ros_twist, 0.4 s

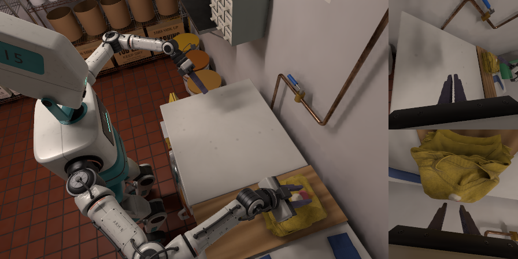R 695 -496 133, 81 -6 -58, 8 100 0, 40. L 590 115 134, 33 -65 -68, -1 -73 69, 6. Base. Camera 333 -638 947, 13 57 -82, 92 -37 -11

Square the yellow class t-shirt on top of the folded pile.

right_twist: {linear: {x: -0.016, y: 0.009, z: -0.021}, angular: {x: 0.00, y: -0.04, z: 0.00}}
right_gripper: {position: 0.026}
left_twist: {linear: {x: 0.000, y: 0.000, z: 0.000}, angular: {x: 0.00, y: 0.00, z: 0.00}}
left_gripper: {position: 0.008}
cmd_vel: {linear: {x: 0.000, y: 0.000}, angular: {z: 0.000}}
